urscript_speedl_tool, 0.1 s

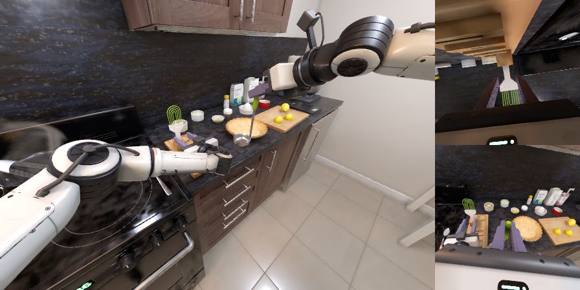R 120 130 472, -37 47 80, 91 1 42, 14. L -148 333 530, -62 14 77, -78 0 -63, 50. Base. Head -6 35. Camera 433, 0 57 82, 100 0 0

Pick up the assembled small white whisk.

speedl(in_tool([0.000, 0.000, 0.000, 0.00, 0.00, 0.00]), a=5) # right
rq_move(255) # right
speedl(in_tool([0.023, -0.002, 0.060, 0.00, 0.00, 0.00]), a=5) # left
rq_move(156) # left
set_base([0.000, 0.000, 0.00])
set_head([0.00, 0.00])
